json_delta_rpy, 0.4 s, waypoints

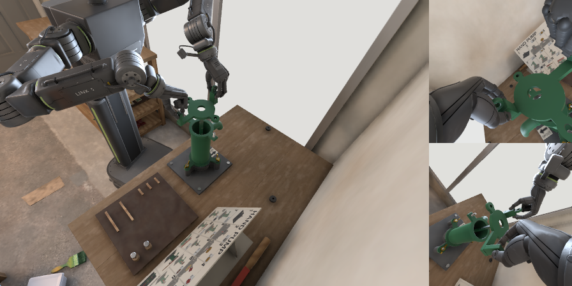R 534 -219 392, 32 -10 -94, 28 96 -1, 0, tips 14 32 104, 14 49 105, 6 37 53, -9 36 47, -18 35 43. L 580 -63 393, 0 1 -100, -96 27 0, 18, tips 13 -24 104, 20 -54 105, 6 -54 105, -9 -35 48, -18 -35 43. Base. Camera 815 -612 839, -23 60 -77, 89 44 7

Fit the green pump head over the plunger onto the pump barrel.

{"right": {"position": {"x": 0.3, "y": 1.1, "z": -39.9}, "thumb": {"thumb_x": 1.9, "thumb_y": 19.4, "thumb_z": -8.5}, "index": {"index_x": 3.2, "index_y": -20.6, "index_z": -9.5}, "middle": {"middle_x": 0.0, "middle_y": 0.0, "middle_z": -0.1}, "ring": {"ring_x": 0.3, "ring_y": -0.2, "ring_z": 0.1}, "little": {"little_x": 0.4, "little_y": 0.0, "little_z": 0.0}}, "left": {"position": {"x": 0.5, "y": 1.8, "z": -40.0}, "rotation": {"roll": 0.0, "pitch": 0.0, "yaw": 0.1}, "grip": 0.04, "thumb": {"thumb_x": 1.7, "thumb_y": -20.8, "thumb_z": -7.8}, "index": {"index_x": -1.7, "index_y": 10.1, "index_z": -3.1}, "middle": {"middle_x": -1.5, "middle_y": 11.1, "middle_z": -4.2}, "ring": {"ring_x": -0.2, "ring_y": -0.1, "ring_z": -0.2}, "little": {"little_x": 0.3, "little_y": 0.0, "little_z": 0.0}}}
